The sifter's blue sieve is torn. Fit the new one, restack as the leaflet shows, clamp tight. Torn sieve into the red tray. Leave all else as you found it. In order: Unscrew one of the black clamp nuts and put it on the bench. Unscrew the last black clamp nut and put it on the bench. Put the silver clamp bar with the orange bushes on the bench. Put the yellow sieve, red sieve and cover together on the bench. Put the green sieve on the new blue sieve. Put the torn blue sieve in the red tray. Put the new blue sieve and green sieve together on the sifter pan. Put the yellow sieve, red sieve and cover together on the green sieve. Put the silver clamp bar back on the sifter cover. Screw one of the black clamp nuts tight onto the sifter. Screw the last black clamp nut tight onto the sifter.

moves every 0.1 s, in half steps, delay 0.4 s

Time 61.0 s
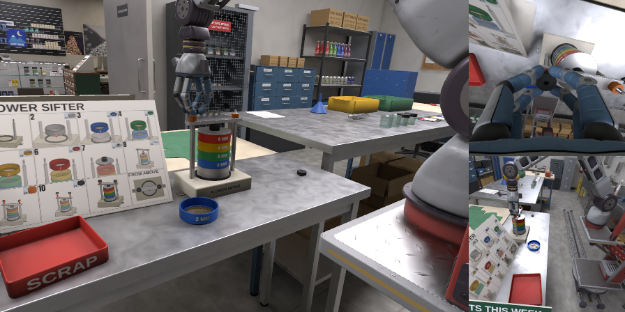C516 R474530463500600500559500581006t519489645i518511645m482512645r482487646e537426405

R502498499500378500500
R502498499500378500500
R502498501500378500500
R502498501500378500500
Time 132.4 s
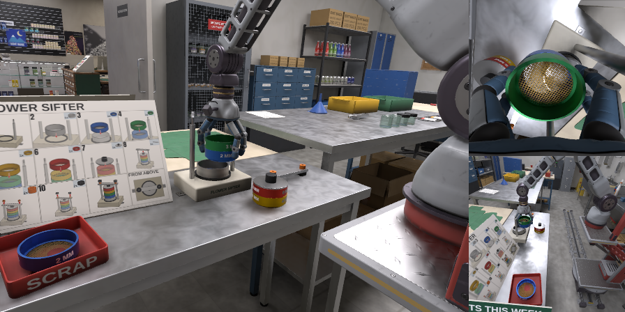C516 R494558466500600499411501546087t519446647i518549647m482549647r482446646e540429413

R499514502
R500504500
hold
R500500500
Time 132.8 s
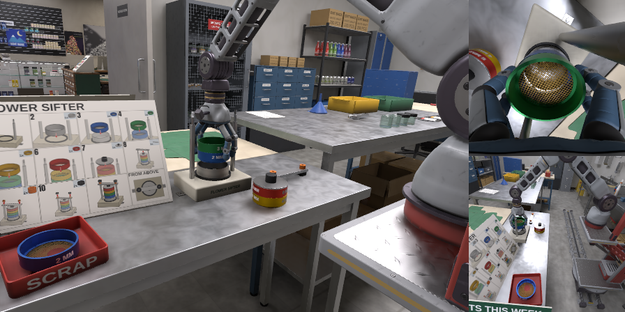C516 R489563474500600499411501546087t519446647i518549647m482549647r482446646e536438419

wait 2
R499502498
R499506498
R499508498
R500510500
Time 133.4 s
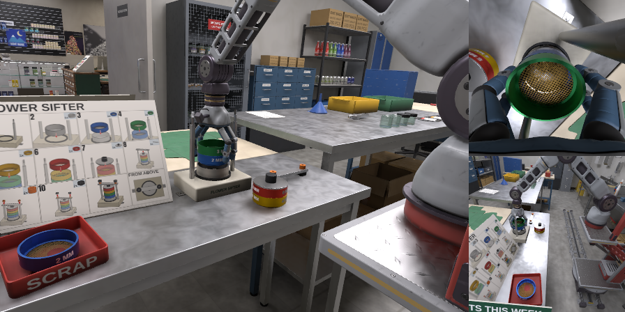C516 R489565474500600500411500546087t519446647i518549647m482549647r482446646e535439420

R500510500
R500510500
R500510500
R500510500
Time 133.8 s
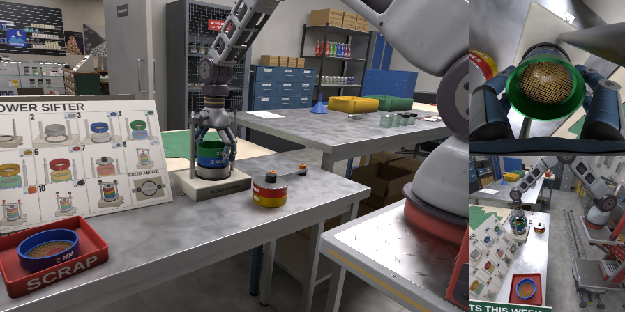C516 R489566474500600500411500546087t519446647i518549647m482549647r482446646e535440420

R500508500
R500498500
hold
hold
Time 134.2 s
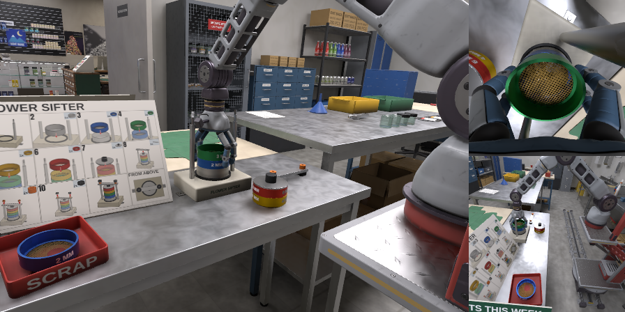C516 R489568474500600500411500546087t519446647i518549647m482549647r482446646e534441421

R500500500
hold
hold
R500500500t500506501i500489500m500488500r500513501
Rt500499500i500500501m500500501r500500501
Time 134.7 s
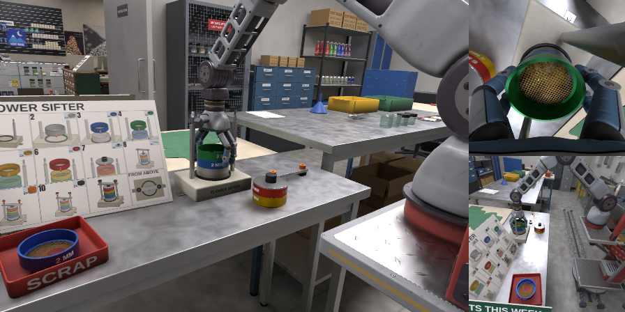C516 R489568474500600500411500546088t519446647i518549647m482549647r482445646e534441421

Ri500501500m500501500r500499500
hold
Rt500499500i500501500m500501500r500500499
Rr500499500
Rt500495500i500505500m500505500r500496500
R500498500t500493500i500510500m500510500r500492501
R500486500t500495499r500494500
R500468500t499498499r500498500
R500444500
R502426499r500502500
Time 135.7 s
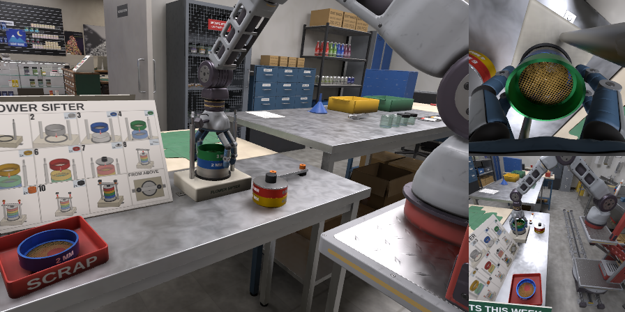C516 R489568474500600500411500546097t519441647i518554647m482554647r482441646e534441421

R511422495500498500500r500501500
R524436489500494500500
R552460477500488500500
R575480466500482500500
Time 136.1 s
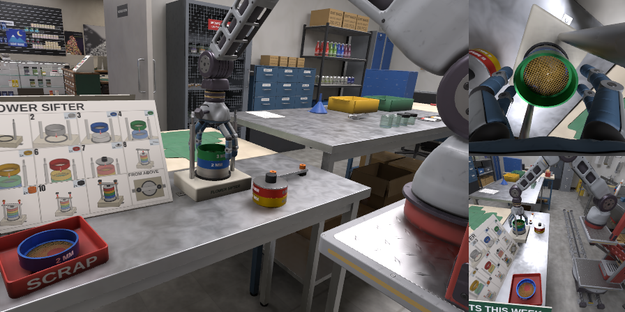C516 R488560474500600500411500546108t518438646i518561647m482561647r482437647e536438419

R597496455500478500500
R608506450500476500500
R610522447499474498500
R604536451499474498500
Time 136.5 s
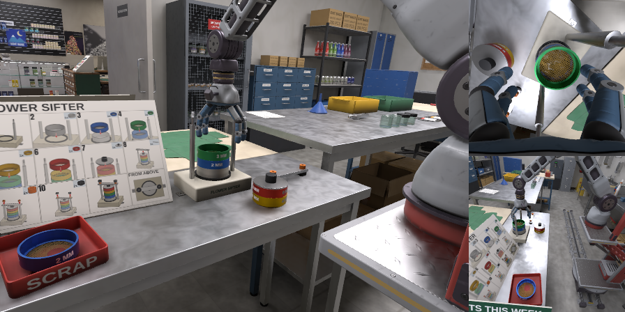C516 R496548470500600500409500541108t518438646i518562647m482561647r482438647e542428413

R590554457499476498500
R572562467500482500500
R542554479499488498500
R518536491
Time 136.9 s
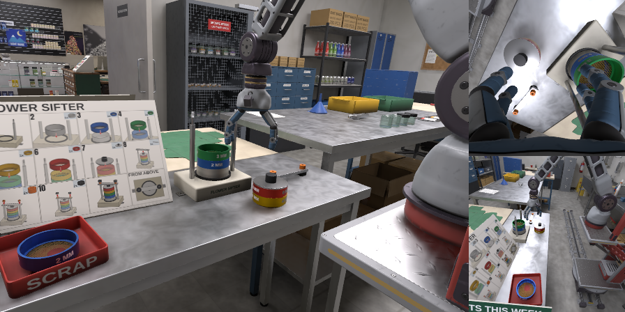C516 R519551459500600500403500523108t518438646i518562647m482561647r482438647e554418408

R504520499
hold
hold
R500500500
